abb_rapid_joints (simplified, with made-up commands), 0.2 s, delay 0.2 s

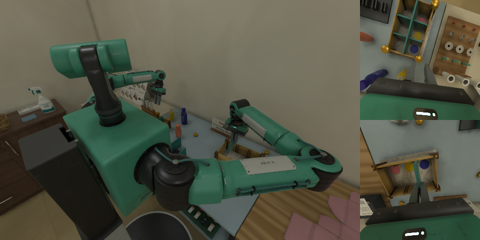R joints 84 41 -86 106 -94 90 -121, 568 -174 164, 1 1 -100, -9 100 1, 5. L joints 91 63 -94 85 99 -103 28, 559 469 184, -31 -3 -95, -9 100 0, 24. Torso joints 658. Base. Camera -91 -458 772, 57 60 -56, 70 -71 -6
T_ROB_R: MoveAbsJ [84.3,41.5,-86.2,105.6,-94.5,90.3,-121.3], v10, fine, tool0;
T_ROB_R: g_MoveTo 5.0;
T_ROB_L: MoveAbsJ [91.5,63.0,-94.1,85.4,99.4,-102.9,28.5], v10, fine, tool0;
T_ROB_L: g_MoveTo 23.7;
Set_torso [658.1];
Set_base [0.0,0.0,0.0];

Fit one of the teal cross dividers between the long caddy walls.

T_ROB_R: MoveAbsJ [83.5,42.1,-86.6,104.9,-95.2,89.5,-122.6], v20, fine, tool0;
T_ROB_R: g_MoveTo 0.0;
